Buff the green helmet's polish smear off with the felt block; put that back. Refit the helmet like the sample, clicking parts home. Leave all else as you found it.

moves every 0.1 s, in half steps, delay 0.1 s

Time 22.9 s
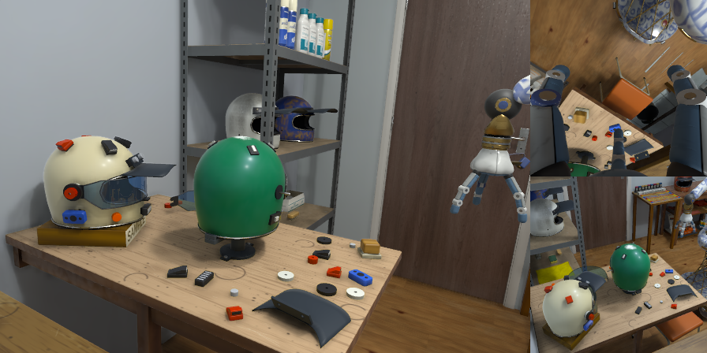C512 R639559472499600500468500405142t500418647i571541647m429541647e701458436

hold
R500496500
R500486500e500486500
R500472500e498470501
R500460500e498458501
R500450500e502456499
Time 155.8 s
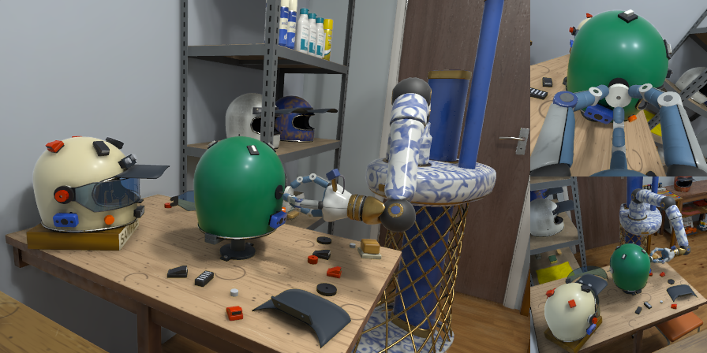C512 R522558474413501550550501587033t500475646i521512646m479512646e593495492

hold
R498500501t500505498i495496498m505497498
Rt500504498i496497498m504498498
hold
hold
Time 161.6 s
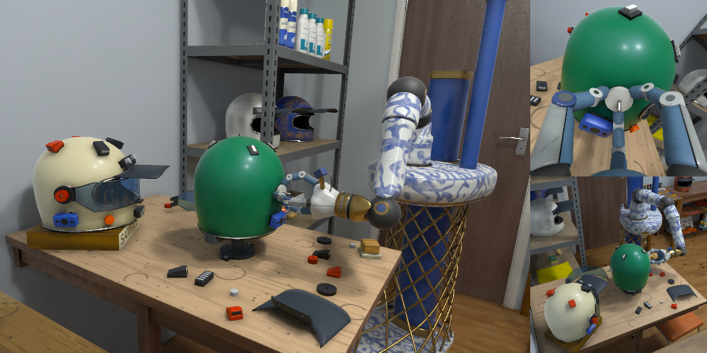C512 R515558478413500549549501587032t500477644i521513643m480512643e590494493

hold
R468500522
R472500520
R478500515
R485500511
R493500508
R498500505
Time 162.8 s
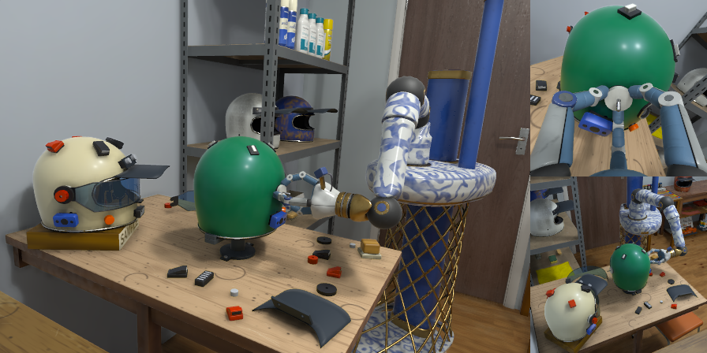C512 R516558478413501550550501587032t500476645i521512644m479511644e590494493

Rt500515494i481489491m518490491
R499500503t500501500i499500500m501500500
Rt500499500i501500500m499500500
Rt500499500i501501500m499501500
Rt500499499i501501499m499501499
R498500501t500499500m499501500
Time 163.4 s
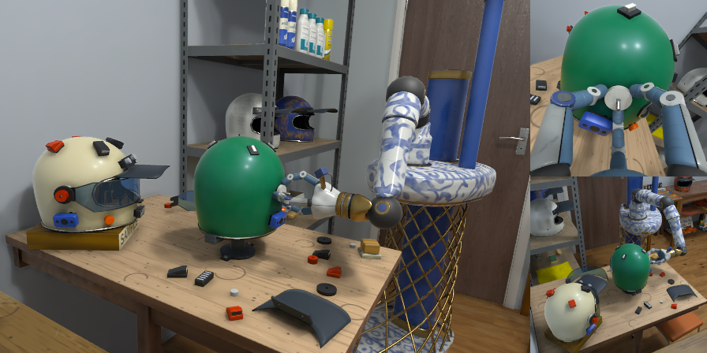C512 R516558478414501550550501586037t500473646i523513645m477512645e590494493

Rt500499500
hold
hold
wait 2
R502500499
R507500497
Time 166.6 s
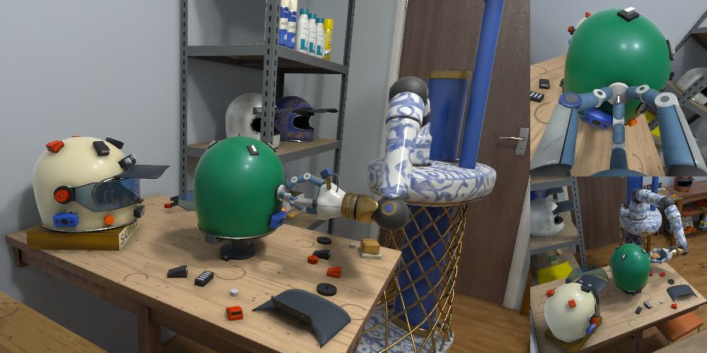C512 R519558476414501550550501586017t500482645i517511646m491506642e592494492

Rt500509496i488492494m504498498
R502500499i487492493m504497498
Rt500510495i486491492m505497497
Rt500511495i485490492m506496497
Rt500512494i484490491m507496496
Rt500513494i483489490m508495495
Rt500513493i482489489m509495494
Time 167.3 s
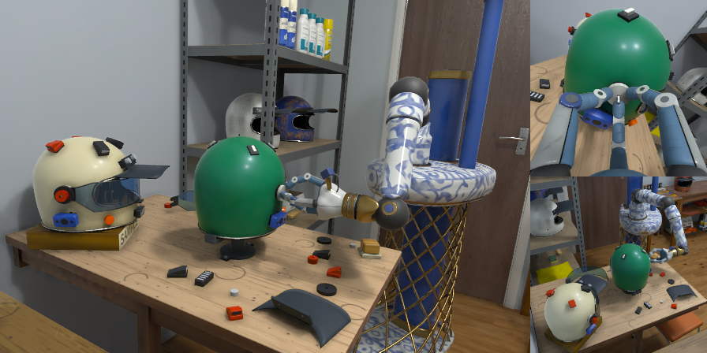C512 R519558476413501550550501586015t500482645i517511646m492505642e592494492

hold
Rt500515493i481487488m510494493
Rt500516492i480486487m511493492
Ri479486486m512493491
R496502502t500517491i478485486m513492491
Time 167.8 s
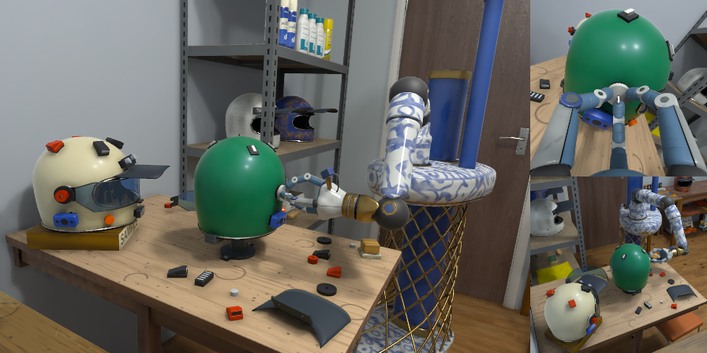C512 R519558476413501550550501587015t500482645i516511645m492505642e592494492

R491502504t500518490i477485484m514492490
R485502510
R479502512t500519490i475484483m515491489
R474502510i474485483
R470504512i474485482m516491489
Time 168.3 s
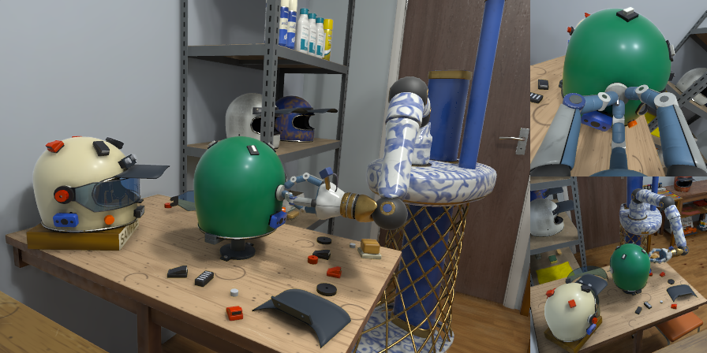C512 R518558477414500550550501586008t500491641i517510645m494504640e591494492

R469504515t500512493i473484481m516490488
Rt500512493i472483480m517489487
hold
Rt500513492i470482479m518488486
Rt500514492i470482478m519488485
R469504515t500514491i469482477m520488484
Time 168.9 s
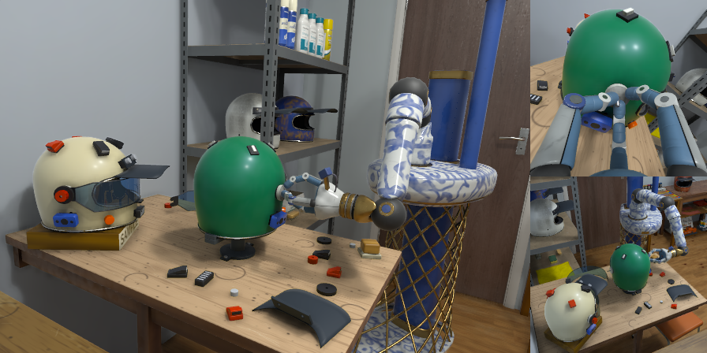C512 R518557477414500550550501586008t500491640i517510645m494505640e591495493

Rt500515490i468481475m520487483
R467504518t500516490m521487483
R465504519
R463504520
R464504522
hold
hold
hold
R463502520
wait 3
R463506520502500504500
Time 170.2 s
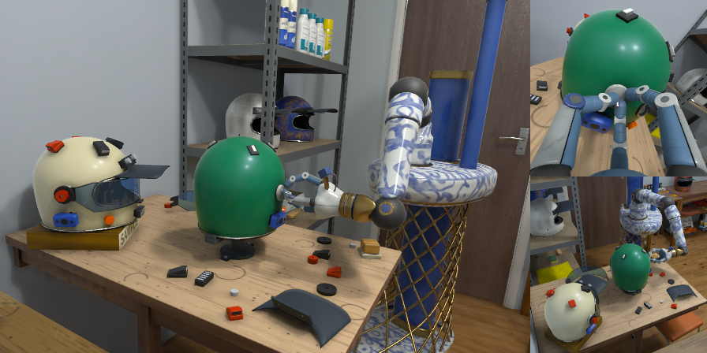C512 R518557477414500550550501586007t500492640i516510644m495506640e591494493

R464508522506498508500
R465506523504492503500
R466502525497488495500
R466500525491492486500
R465498523491498482500
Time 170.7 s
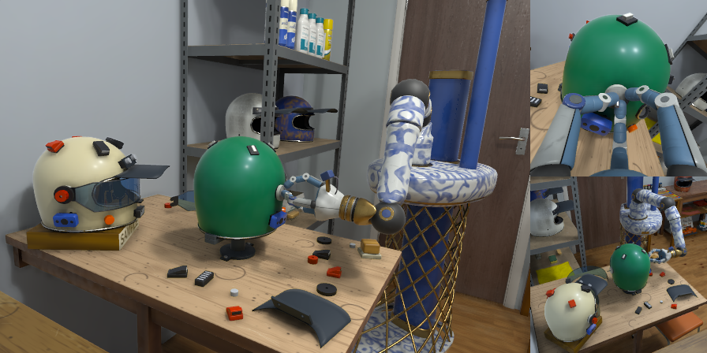C512 R518557477412496546546501589007t500491640i516510644m495506640e592495492

R464498522492506484500
R462498518494512487500
R460502514498514496500i470482478m522486481
R459506513502514504500
R465518510506510508500t500510495i475483483m514488487
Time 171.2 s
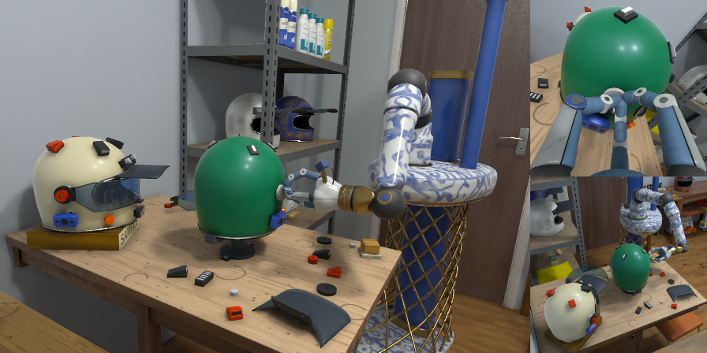C512 R517555478415506552552501585000t500496637i511509640m501504637e590490494

R466520512507502510500
R470522516507492510500i475482482
R472522520504488505500i475481481
R471518518497490495500t500509495i476482482m512487487
R470514516493496486500t500508496i477483484m510488489
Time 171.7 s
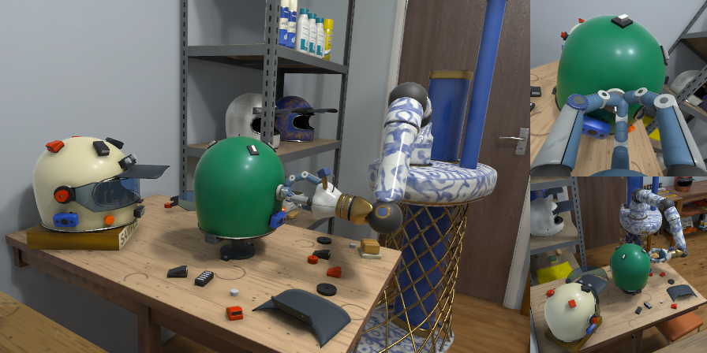C512 R517556478415494552552501585001t500495638i511510641m501505637e591497492

Ri478484485m510489490
R469514515
Rt500510495i476484484m511488488
Rm512488488
R473514513m512489489
R491516500t500507497i482487490m506493494
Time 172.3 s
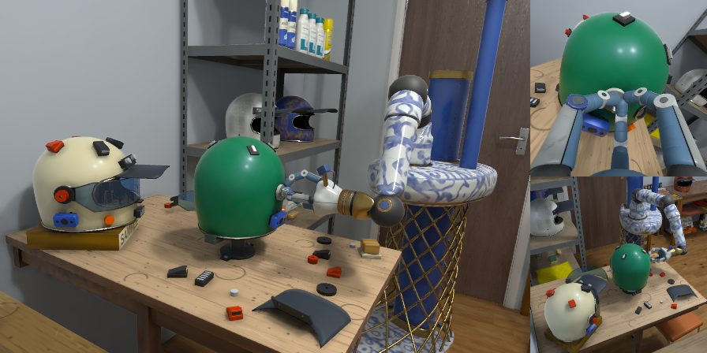C512 R517556478414500551551501586000t500495638i511509640m501504637e591493493

R511518486t500496504i495494500m494500504
R520516482t500489506i504500505m484506508
R521514483t500488506i505501504m483506509
R515508489t500490503i503501502m482506507
Rt500496501m492502503
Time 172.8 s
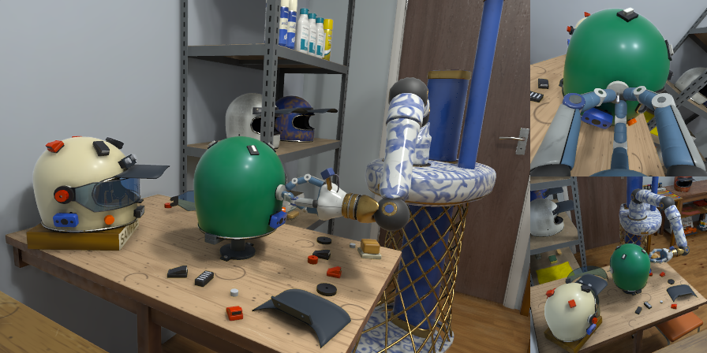C512 R520558475414501551551500586015t500485645i515508646m490509644e592495492

Rt500499501m498500501
Rm501499500
hold
hold
R508488498500500496500t500498500i502501500m498501500
R519472498505498491500t500496500i503502500m497501500
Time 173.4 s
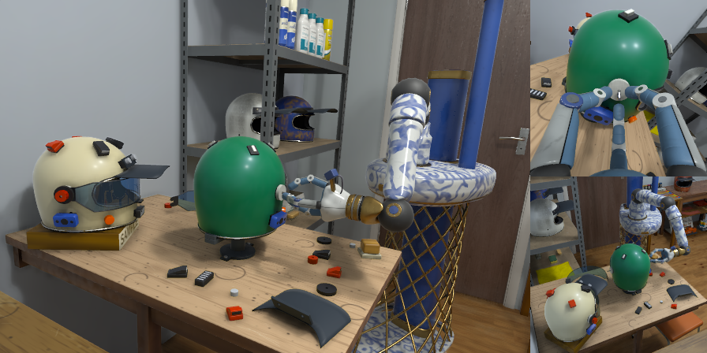C512 R521558475414501550550500586023t500481647i517509647m483510647e593495492

R538448500510498484500
R551428505513498476500
R555414514518496469500
R554410525522494463500
R542416542525494459500
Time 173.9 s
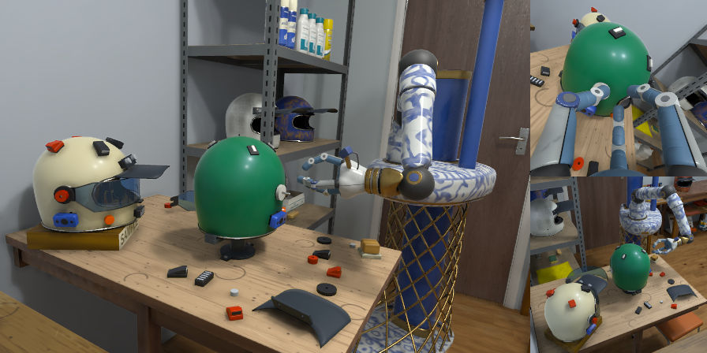C512 R531543475413512548546483587030t500477647i520511647m480511647e597474496

R529424557527492454500
R512438572528490451500
R499452582528488451500
R484470592526488452500
R469482599524486453500
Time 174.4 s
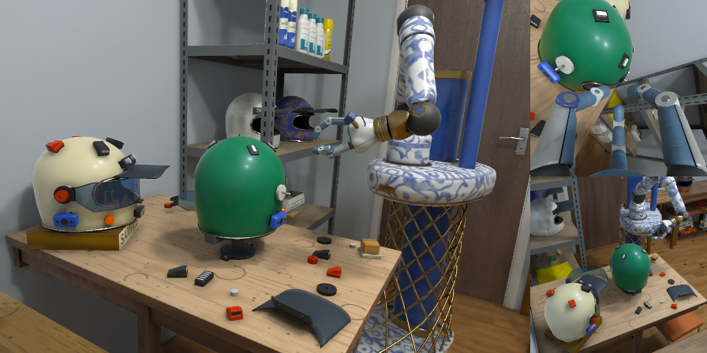C512 R538526491418535544522448583030t500477647i520511647m480511647e599445518

R460496601522484454500
R454506599521484457500
R451514597518482458500
R446522592514480460500
R445528590513478463500
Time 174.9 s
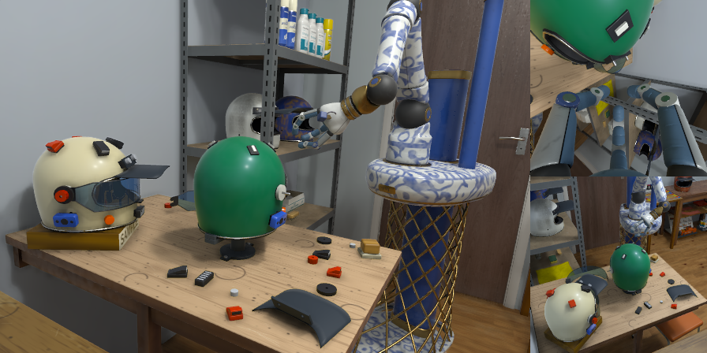C512 R527526517430558542485431570030t500477647i520511647m480511647e598432540

R443534589513476463500
R440538584510474464500
R438542580508472465500
R438546578506470466500
R438552574504468467500
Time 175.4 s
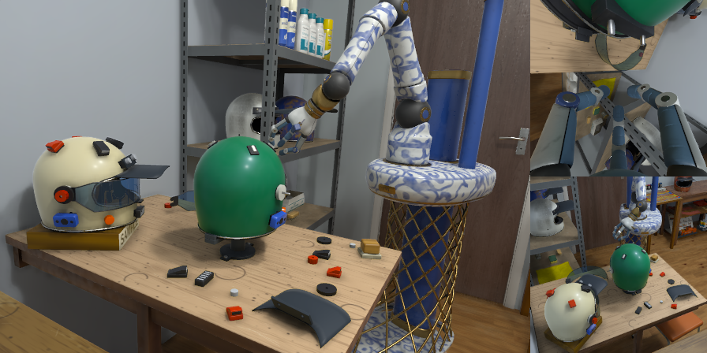C512 R512536540443575534447435555030t500477647i520511647m480511647e592431552

R440556569502464468500
R439562562502462468500
R440566555501458469500
R443572547497452470500
R449572533493450472500
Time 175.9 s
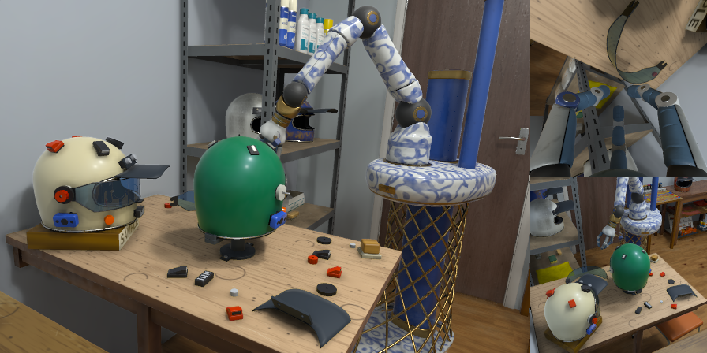C512 R496553557459589521416455530030t500477647i520511647m480511647e575439565

R455572521492450475500
R463570506491450477500
R472564498490452483500
R483548493492464488500
R490528494495478494500
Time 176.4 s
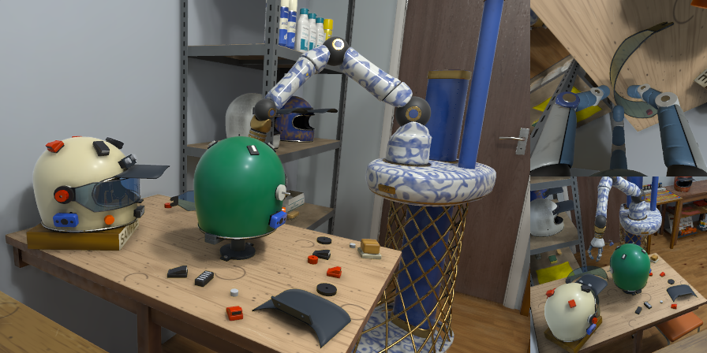C512 R485571561475597500403475491030t500477647i520511647m480511647e558460588

R497514495496488497500
hold
hold
hold
hold
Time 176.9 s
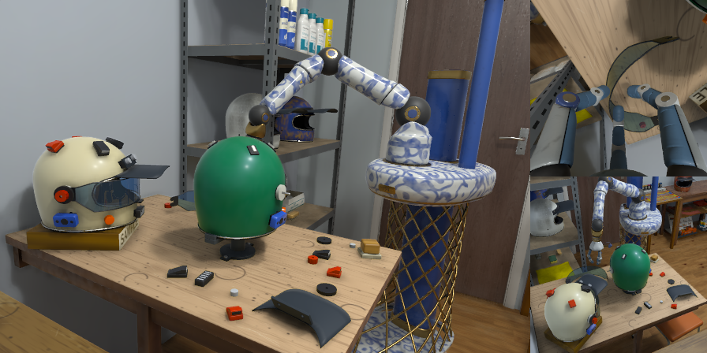C512 R484575561479598495404478482030t500477647i520511647m480511647e556466592

R499508498
R498518496502498499500
R497532495502496499500
R498542496
R499540498501498502500
R499530498
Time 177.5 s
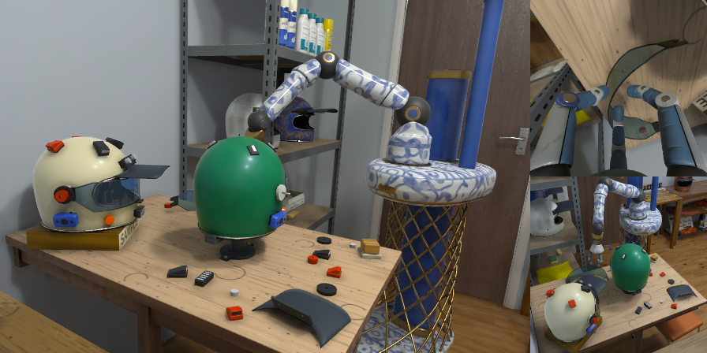C512 R483582560479598495404479480030t500477647i520511647m480511647e553470591

R499518498
R500510500
hold
hold
hold
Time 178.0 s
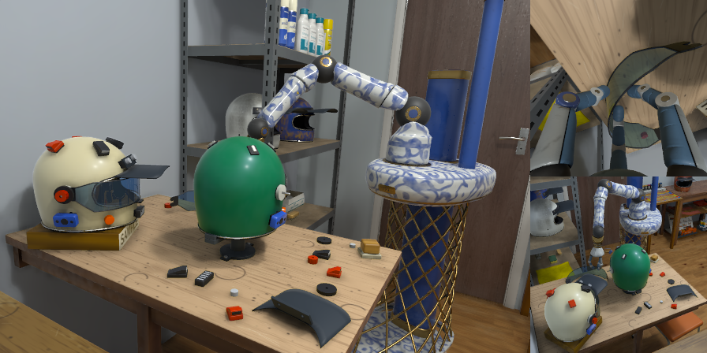C512 R483586559478598495405478479030t500477647i520511647m480511647e552473590

Rt500506500i495497500m505497500
hold
Rt500506500i495497500m506497500
Rt500506500i495497500m506497500
Rt500506500i495497500m506497500
Rt500506499i495497499m506497499
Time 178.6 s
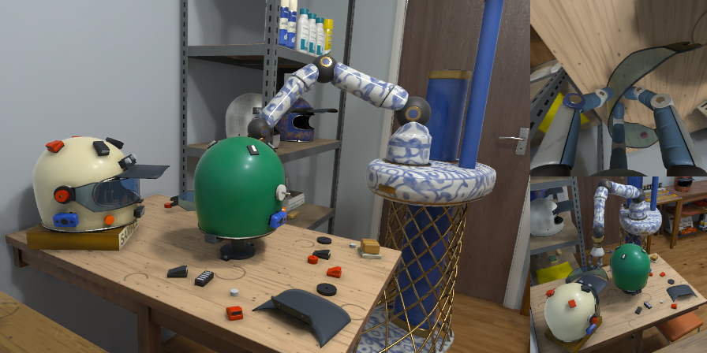C512 R483586559478598495405478479017t500484647i515508647m486508647e552473590

Rt500506499i494497499m506496499
Rt500501500i495497500m506496499
Ri495497500
Ri495497499m505496499
Rt500506497i494496496m507495496
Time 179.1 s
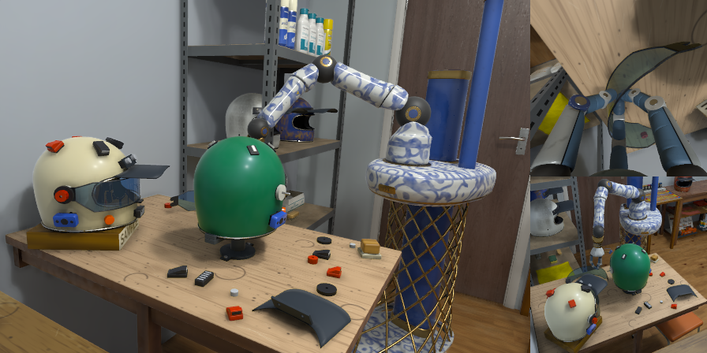C512 R483586559478598495405478479005t500488647i508505648m492505648e552473590

Rt500515492i484490488m517490488
Rt500523487i475485479m526485478
Rt500524485i473484477m527484476
hold
hold
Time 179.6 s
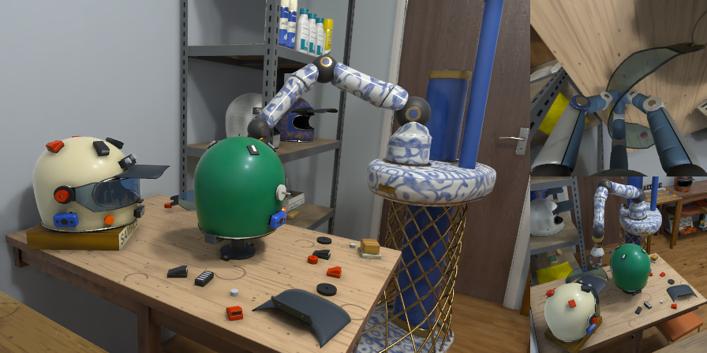C512 R483586559478598495405478479000t500491646i506504646m495504646e552473590

R500494500
R500488500
R500476500
R501468502e510478498
R500460500
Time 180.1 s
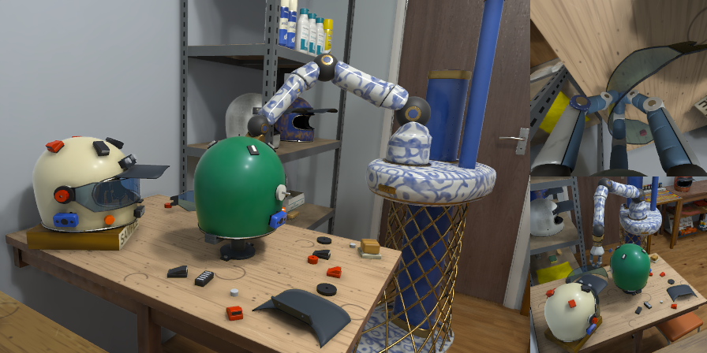C512 R483583560479598495405478479000t500491646i505504646m495504646e552471591

R500456500
R500458500
R500462500
R501474497e507494510
R500484500e506500513
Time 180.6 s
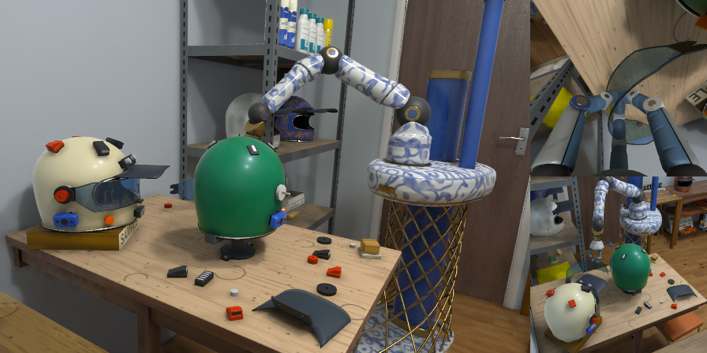C512 R483573559478598495405478479000t500491646i505504646m495504646e556465591

R501492502e502502508
R500496500
hold
hold
hold
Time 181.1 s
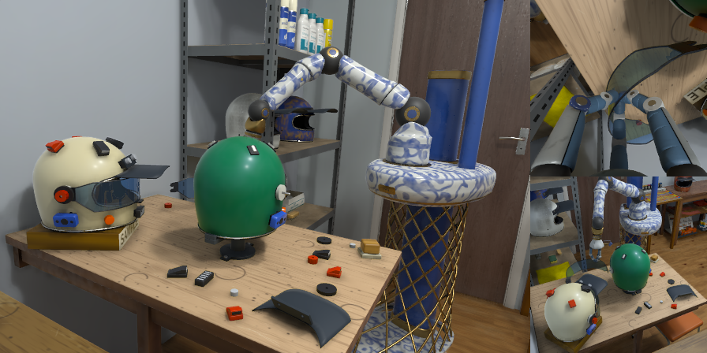C512 R483571559479598495405478479000t500491646i505504646m495504646e557465593

R505486506504502503500
R512472516507502506500
R529448524512502512500
R547432529517504516500
R569426520518504516500
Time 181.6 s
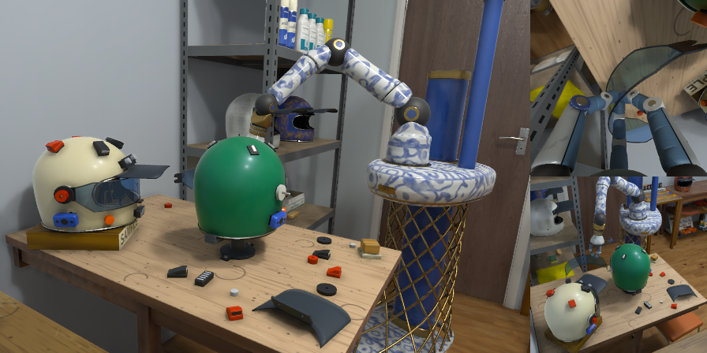C512 R487564563472596502406473479000t500491646i505504646m495504646e561458592

R585434506518502514500
R593448491513500509500
R600460477509498505500
R600472463506496499500
R599484453502494495500
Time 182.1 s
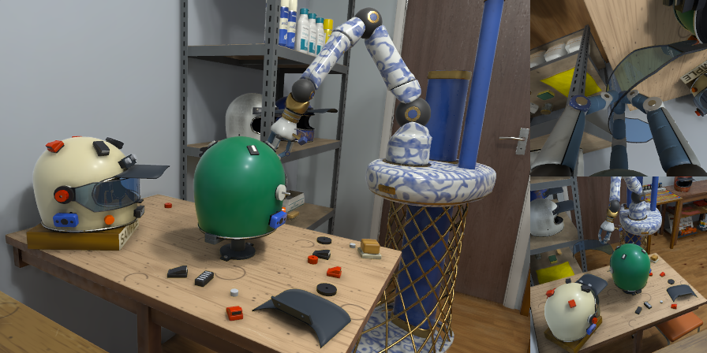C512 R511549562463592513409467476000t500491646i505504646m495504646e583435580

R595494444496492491500
R587502436492488488500
R575510429490486483500
R557514424487486482500
R525512426489490485500
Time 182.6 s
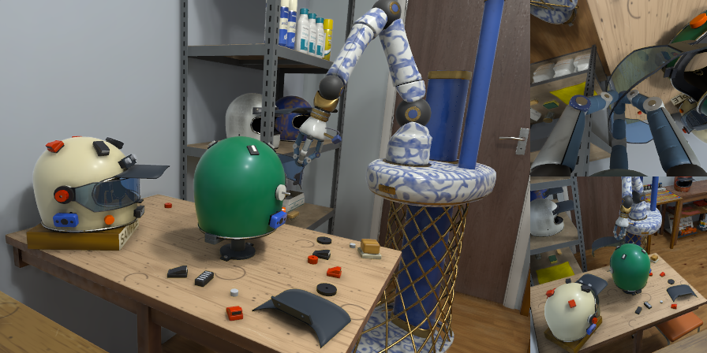C512 R534549546471596505409474469000t500491646i505504646m495504646e595428574

R497508428493494490500
R476504432496496495500
R467502436
R468500442
R470500446e466520474
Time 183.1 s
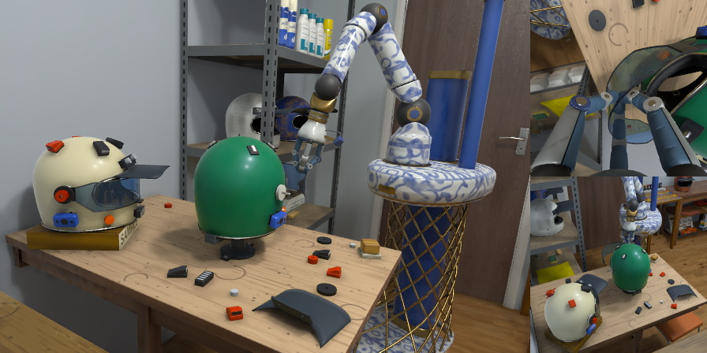C512 R531551528477597500409478466000t500491646i505504646m495504646e585433573

R476500458
R486498476501500502500
R495498489
hold
hold
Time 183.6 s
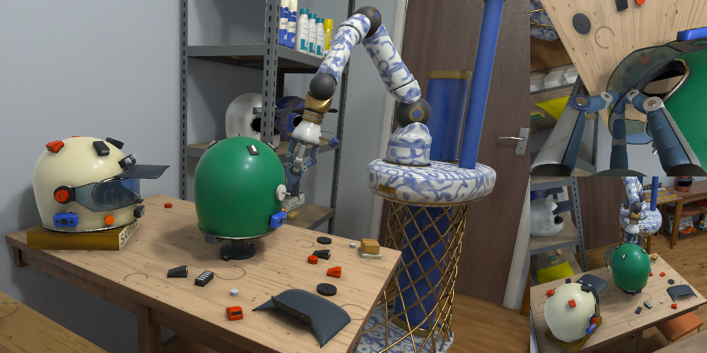C512 R527551520476597500409478466000t500491646i505504646m495504646e579437569

hold
hold
R499498498
R499498494500502500500
R499498485498504501500
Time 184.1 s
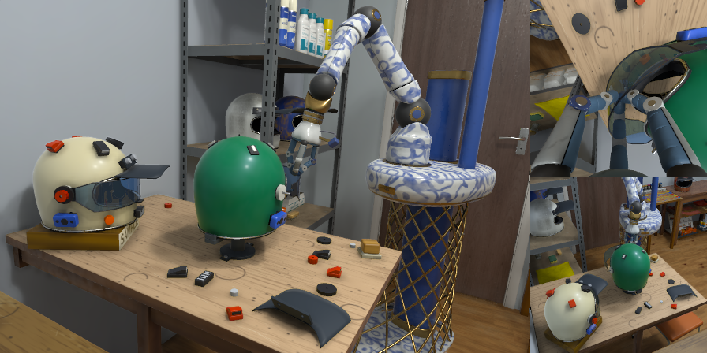C512 R526551520476597500409477466000t500491646i505504646m495504646e579437569

R499498479498506501500
R496498478
R494498478501504502500
R493498481
R493498486
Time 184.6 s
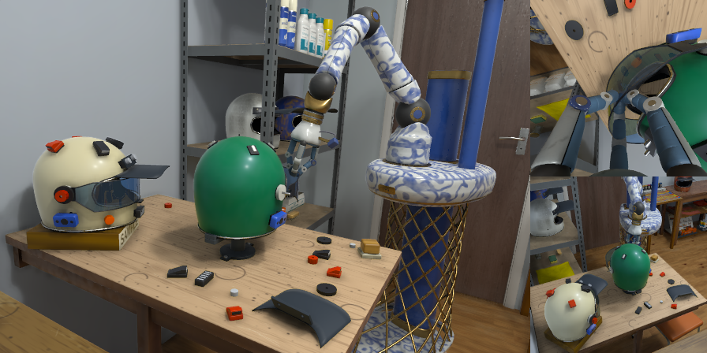C512 R525551514476597500407477470000t500491646i505504646m495504646e577438566

R491500491
R491500495
R490498498
R490498498498498501500
R490498498498496501500
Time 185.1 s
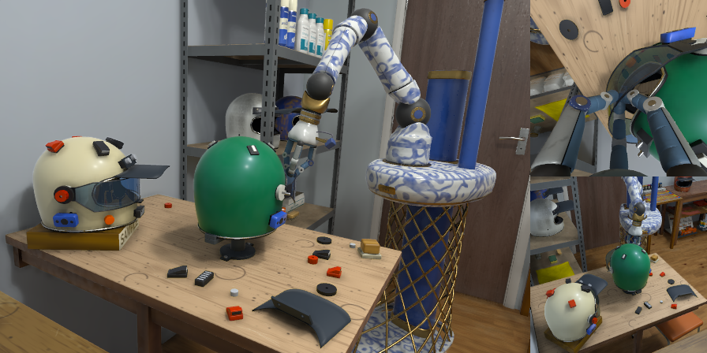C512 R523550512476597500407477470000t500491646i505504646m495504646e575439565

R491500495501494502500
R491500491499496503500
R494500487499498507500
R496498491493498519500
R496498491490498531500
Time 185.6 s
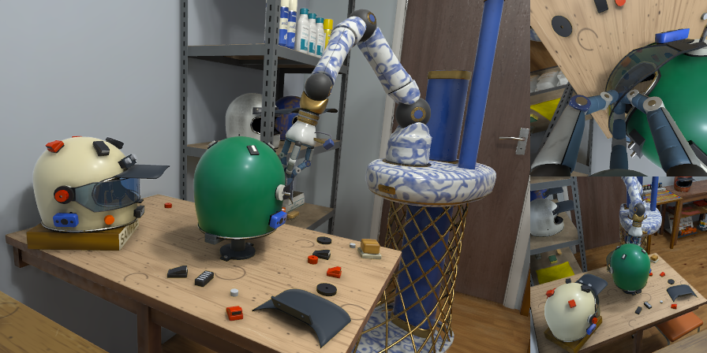C512 R521551510472596498410473467000t500491646i505504646m495504646e574440564

R499498494489500534500
R501498493490500529500
R499498494493500517500
R497498495497500508500
Rt500517490i479485483m522484482
